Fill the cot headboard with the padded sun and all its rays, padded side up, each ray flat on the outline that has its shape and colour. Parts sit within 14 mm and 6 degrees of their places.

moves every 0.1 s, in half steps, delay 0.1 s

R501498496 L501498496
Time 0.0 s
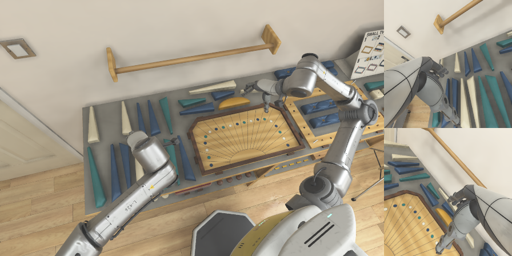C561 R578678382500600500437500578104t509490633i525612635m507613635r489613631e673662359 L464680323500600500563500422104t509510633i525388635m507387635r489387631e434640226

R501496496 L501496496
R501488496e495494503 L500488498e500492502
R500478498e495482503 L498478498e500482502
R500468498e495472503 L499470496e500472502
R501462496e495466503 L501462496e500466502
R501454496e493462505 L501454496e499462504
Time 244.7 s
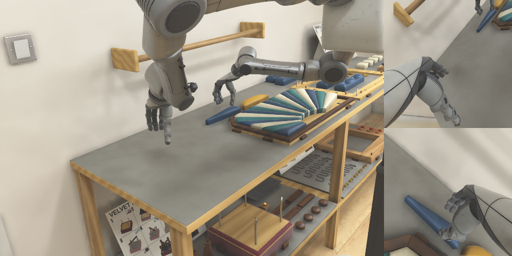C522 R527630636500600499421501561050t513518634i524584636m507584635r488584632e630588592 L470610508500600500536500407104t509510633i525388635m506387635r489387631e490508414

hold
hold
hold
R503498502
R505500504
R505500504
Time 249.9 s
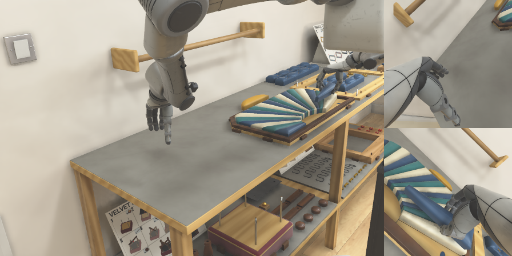C522 R647625644485598515417479552034t514525634i525575635m506575635r488575631e737549574 L470610508500600500536500407104t509510633i525388635m506387635r489387631e490508414

R559500503502500501500t500519495
R536500503t500519495
Rt500519495
Rt500519495
Rt500519496m500495499
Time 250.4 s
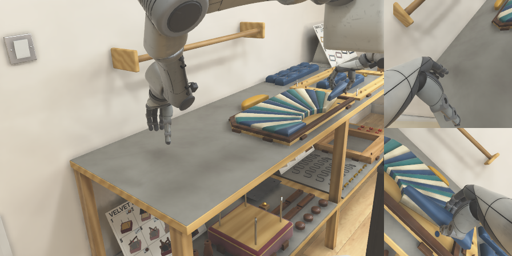C522 R658625645484597516417478552034t514525634i525575635m506575635r488575631e742539573 L470610508500600500536500407104t509510633i525388635m506387635r489387631e490508414

R502498497t500519496
R501504496t500519495
R498512493501500498500t500519495
R498522493501502498500t500519495
R501530496501502498500t500519495
R501530498t500519495
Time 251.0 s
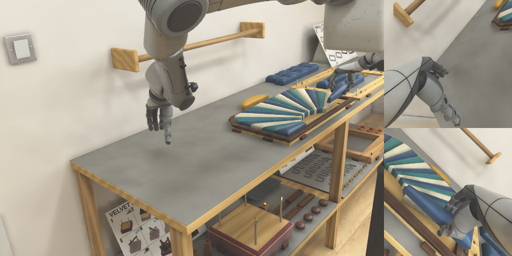C522 R658628644485598516417479552034t514525634i525575635m506575635r488575631e742542571 L470610508500600500536500407104t509510633i525388635m506387635r489387631e490508414

R501526498t500519495
R503522500t500519495
R503516500t499519495
R503512500t499519495
R504508498t499519495
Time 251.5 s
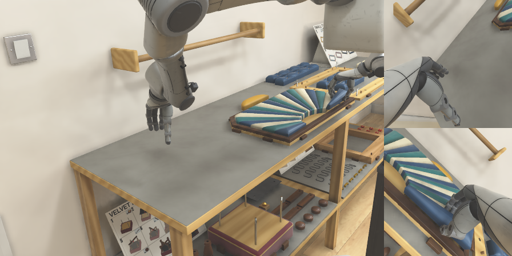C522 R658635645485598516417479552034t514525634i525575635m506575635r488575631e739547571 L470610508500600500536500407104t509510633i525388635m506387635r489387631e490508414

Rt500510498i499495499m500497499r500498500
Rt500501500i500499500m500499500r500499500
Rt500499500i500501500m500501500r500501500
R501498498
Rt500500499i500501500m500502500r500502500
Ri500501500
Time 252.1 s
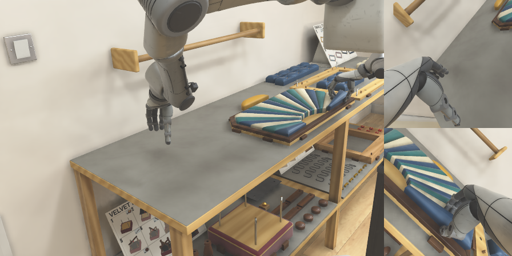C522 R658636644485598516417479552038t514523634i525576636m506576635r488576632e739548571 L470610508500600500536500407104t509510633i525388635m506387635r489387631e490508414

Rt500497500i500503500m500503500r500503500
R501496498i500504500r500503500
Ri500504500m500503500r500504500
R500496500t500498500i500504500m500503500r500504500
hold
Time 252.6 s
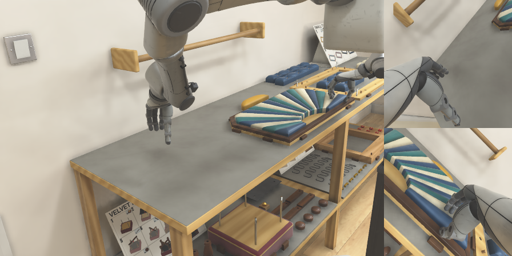C522 R658636644485598516417479552044t514520634i525580636m506580635r488580632e739547571 L470610508500600500536500407104t509510633i525388635m506387635r489387631e490508414

hold
hold
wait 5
R501484498
R498468499t500499500i500501500m500502500r500501500
R479458504498500499500
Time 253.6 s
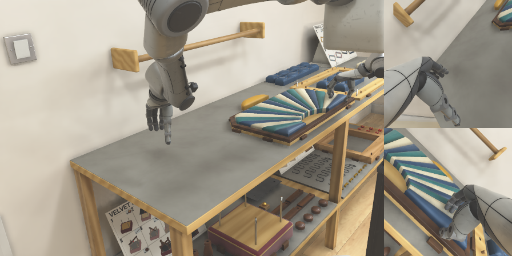C522 R658635645485598516417479552047t513519634i525582636m506582636r488583632e739547571 L470610508500600500536500407104t509510633i525388635m506387635r489387631e490508414

R454458512497502498500
R423472526497504498500t499497500i500503500m500503500r500503500
R396486535495506496500t500499500i500502500m500501500r500502500
R383496538494508495500t499496500i500505500m500504500r500505500
R378500538494508495500t500499500i500501500m500501500r500501500
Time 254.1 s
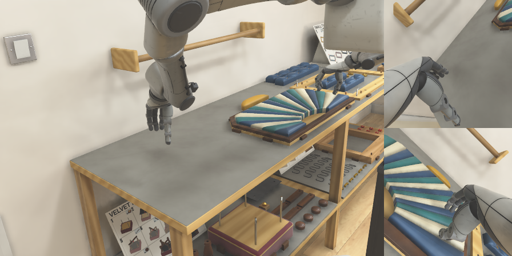C522 R643627649488598514418482555053t513517634i525585636m506585636r488586632e734552579 L470610508500600500536500407104t509510633i525388635m506387635r489387631e490508414

R378502538494508495500t499496500i500504500m500504500r500504500
R376502537494506495500t500499500i500501500m500501500r500501500
R377502540494506495500t499496500i500504500m500504500r500504500
R377502540495506496500t500499500i500501500m500501500r500501500
R378502538495508496500t499496500i500504500m500504500r500504500
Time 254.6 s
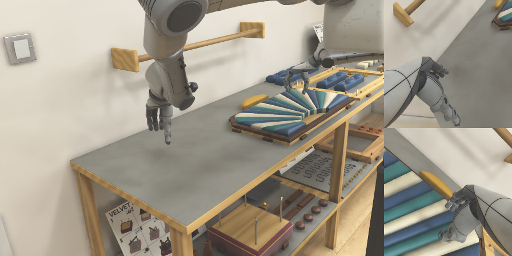C522 R610628660494600508422490562059t512513634i525589636m506589636r488589632e708570596 L470610508500600500536500407104t509510633i525388635m506387635r489387631e490508414

R379502537495508496500
R382500537495506496500
R386502535495506496500t500498500
R402502530495506496500
R422500525497506498500
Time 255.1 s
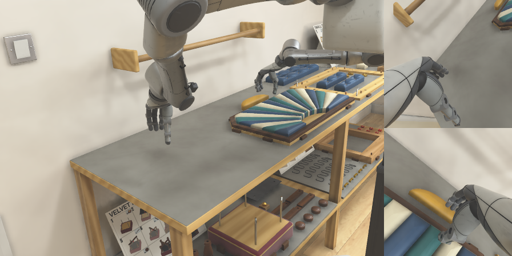C522 R577630670499600502426497567067t512510634i525593636m506593636r488593632e675578610 L470610508500600500536500407104t509510633i525388635m506387635r489387631e490508414

R444500519497504500500
R464500513
R485500506
hold
hold
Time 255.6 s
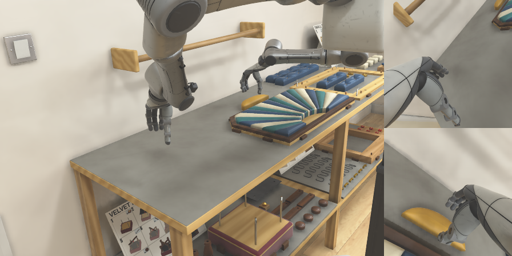C522 R563630675500600499427500569068t512509634i525593636m506593636r488593632e658577614 L470610508500600500536500407104t509510633i525388635m506387635r489387631e490508414

hold
hold
hold
R504498501
hold
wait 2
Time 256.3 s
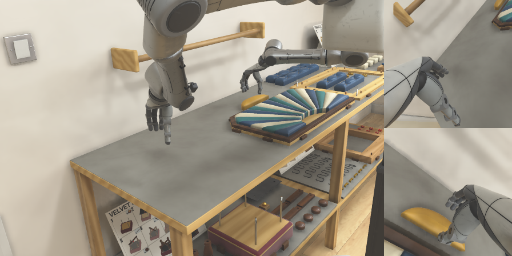C522 R563630675500600500427500569068t512509634i525593636m506593636r488593632e659577614 L470610508500600500536500407104t509510633i525388635m506387635r489387631e490508414

R502512501500502500500t500501500
R503526502t500502500i500499500m500498500r500499500
R503538502m500499500r500497500
R504544501501500498500t500507500i500497500m500498500r500494500
R501542498t500502500i500498500m500497500r500498500
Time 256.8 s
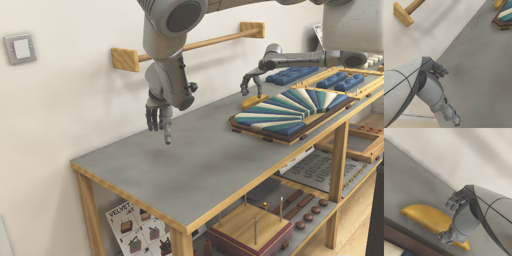C522 R564636676500600500428500569065t512510634i525592636m506592636r488591632e657578613 L470610508500600500536500407104t509510633i525388635m506387635r489387631e490508414

R501534498t501504500i500495500m500495500r500496500
R503520500t501504500m500495500r500495500
R503508500i500495500m500495500
Rt500499500i500495500m500495500r500495500
Ri500495500m500499500r500498500
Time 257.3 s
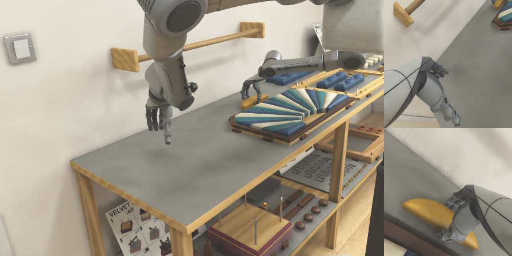C522 R564643676500600500428500569055t513515634i525586636m506586636r488585632e655580611 L470610508500600500536500407104t509510633i525388635m506387635r489387631e490508414

Rt500505500i500498500m500499500
Rt501515498i500497499m500498499r500498499
R503496500t502522497i499493499m500495499r500497499
R503482500t501520497i499492499
R504464498t501520497i499489498m500492498
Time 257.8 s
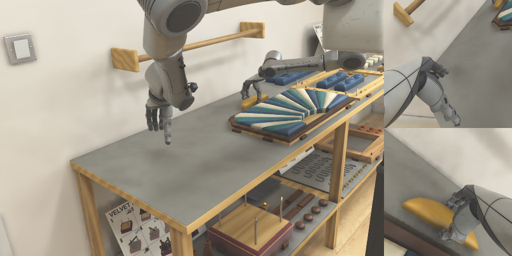C522 R564643676501600500428500569053t513516634i525585635m506585636r488584631e655580610 L470610508500600500536500407104t509510633i525388635m506387635r489387631e490508414

R509442492t501519497
R520432478t501519497e536488513
R543446445t501520497i500490499m500493499
R568468411499500502500t501520497
R584484391500500503500t501520497
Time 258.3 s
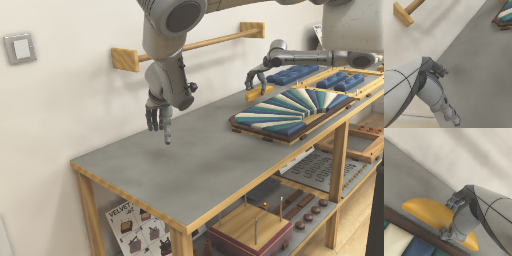C522 R570629668500600501428500570052t513516634i525584635m507585635r488583631e665579611 L470610508500600500536500407104t509510633i525388635m506387635r489387631e490508414

R589488387t501520497i499490499
R588492386499500502500t501520497
R586494385499500502500t501520497
R585494386t501520497e593498418
R585494386500500500500t501520497e592490412
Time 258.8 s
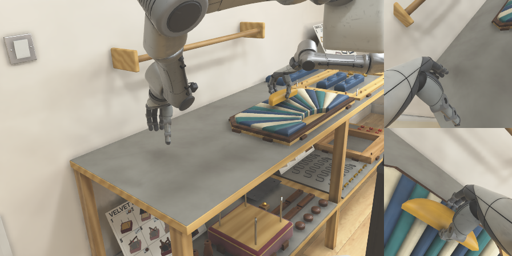C522 R592626638497600502429497570052t513516634i525584635m507585635r488583631e692583590 L470610508500600500536500407104t509510633i525388635m506387635r489387631e490508414

R587494387t501520497e589482407
R585494389499500502500t501520497e585476399
R574494403t501520497e573472407
R560496420500498500500t501520497e558472421
R543498442500498500500t501520497e540476440
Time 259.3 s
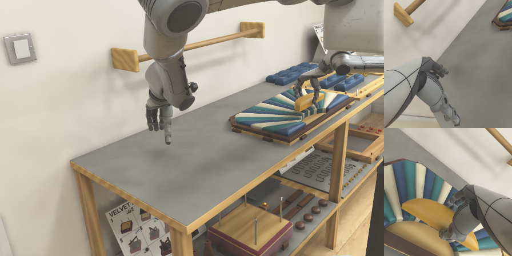C522 R613624610496600503429495570052t513516634i525584635m507585635r488583631e714578565 L470610508500600500536500407104t509510633i525388635m506387635r489387631e490508414

R531498461t501520497e528482458
R516498480t501520497e515490481
Rt501520497e505498494
R503500500t501520497
Rt501520497
R504502501t501520497
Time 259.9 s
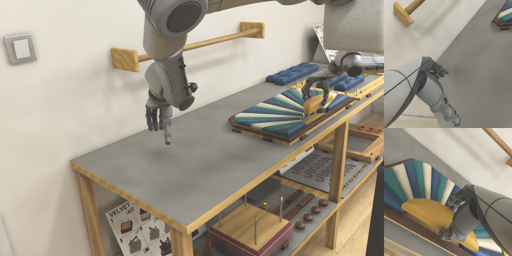C522 R618624603496600503428495570052t513516634i525584635m507585635r488583631e721574555 L470610508500600500536500407104t509510633i525388635m506387635r489387631e490508414

R508514499t501520497
R511528499500500497500t501520497
R510534497t501520497
R504534498t501520497
R501530498502500501500t501520497
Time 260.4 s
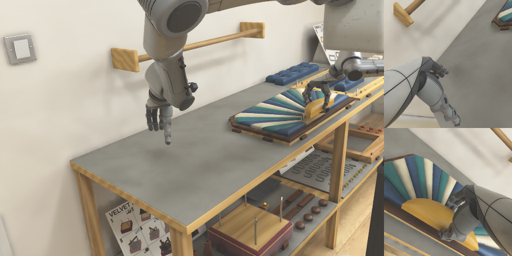C522 R619629603498600503428496570052t513516634i525584635m507585635r488583631e720575553 L470610508500600500536500407104t509510633i525388635m506387635r489387631e490508414

R502524501t501520497r501497500
R499516504500500503500t501520497
R493508509t501520497
R489502514502500501500t501520497e489508517
R488500516t501520497e489508520
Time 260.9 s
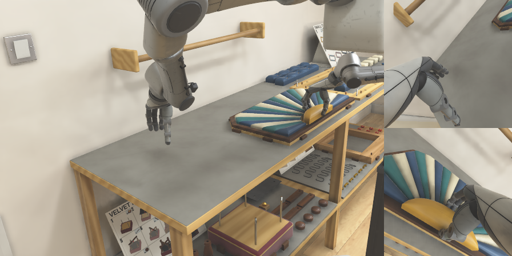C522 R618635604496600503428495569052t513516634i525584635m507585635r489584631e719576552 L470610508500600500536500407104t509510633i525388635m506387635r489387631e490508414

R491500511502500501500t501520497
R495500503503500502500t501520497
R501500498511500511500t501521497
R508504496516500518500t501521497m500495499
R509504495516500518500t501521497i499492499
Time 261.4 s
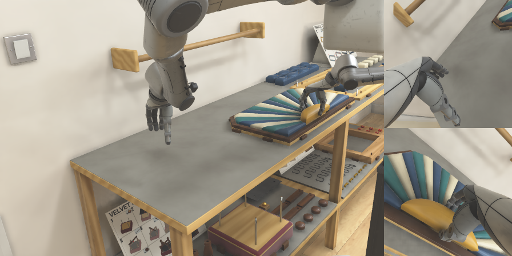C522 R616635606493600507429490569052t513515634i525583635m507584635r489583631e717577551 L470610508500600500536500407104t509510633i525388635m506387635r489387631e490508414

R507504495513500513500t501516498i499494499m500496499
R505502497507500508500t500505500i500498500m500498500r500499500
Rt500499500i501500500m500499500r500501500
Ri500501500m500501500
Rt500499500r500501500
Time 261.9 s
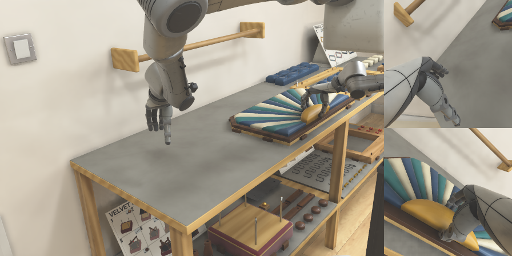C522 R616636605484597516430477568054t513514634i525584636m507585636r489583632e718577540 L470610508500600500536500407104t509510633i525388635m506387635r489387631e490508414

Rt500499500i500501500m500501500r500501500
Rt500497500i500501500m500502500r500502500
Rt499495500i500503500m500503500r500504500
R504500501t499496500i500501500m500501500r500502500
Rt499492500i500505500m500504500r500505500
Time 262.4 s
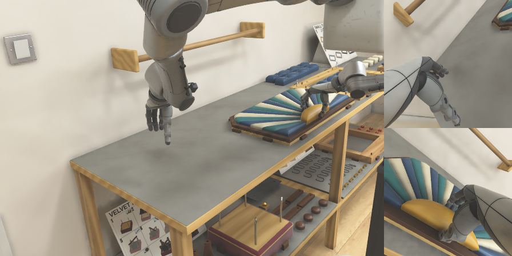C522 R616636605484597516430477568057t513513634i525586636m507587636r489586631e718577540 L470610508500600500536500407104t509510633i525388635m506387635r489387631e490508414

R504498501r500505500
hold
R504500498
hold
Rt500499500
